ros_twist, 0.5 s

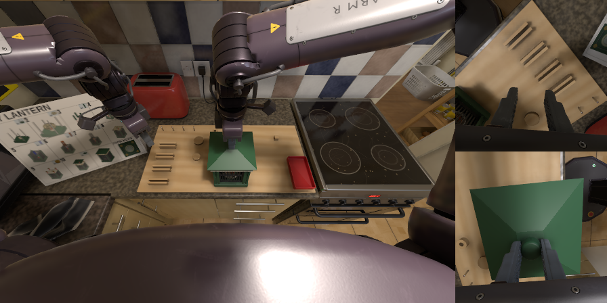R 407 -12 244, 0 -1 -100, -100 0 0, 24. L 432 272 224, 1 0 -100, 73 69 0, 34. Base. Head 0 57. Camera 122 1 629, 54 0 -84, 0 -100 0

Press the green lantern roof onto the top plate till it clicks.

right_twist: {linear: {x: 0.003, y: 0.000, z: 0.023}, angular: {x: 0.00, y: 0.00, z: 0.00}}
right_gripper: {position: 0.015}
left_twist: {linear: {x: 0.001, y: 0.000, z: -0.001}, angular: {x: 0.00, y: 0.00, z: 0.00}}
left_gripper: {position: 0.034}
cmd_vel: {linear: {x: 0.000, y: 0.000}, angular: {z: 0.000}}
head: {pan: 0.00, tilt: 0.00}
